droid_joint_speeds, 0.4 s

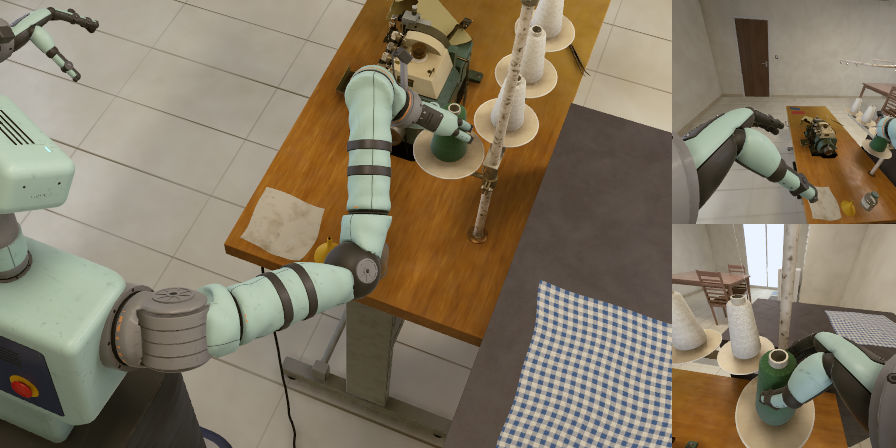R joints 61 48 -15 78 137 131 -110, 653 -457 316, 63 -13 -77, -23 -97 -3, 43, tips 13 9 105, 18 64 105, 3 66 105. L joints 113 70 -39 131 -127 105 -87, 373 56 559, 25 -70 -67, -96 -29 -5, 81, tips 13 10 103, 18 -89 104, 3 -89 105. Torso joints 224. Camera -363 -681 1530, 51 23 -83, 39 -92 -1

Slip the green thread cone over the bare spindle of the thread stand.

[0.00, 0.01, 0.00, 0.01, 0.00, 0.02, -0.01, 0.39, -0.001, -0.068, 0.011, 0.002, 0.048, 0.008, 0.000, 0.031, 0.006, 0.00, 0.00, 0.00, 0.00, 0.00, 0.00, 0.00, 0.00, 0.000, 0.000, 0.000, 0.000, 0.000, 0.000, 0.000, 0.000, 0.000, 0.000]
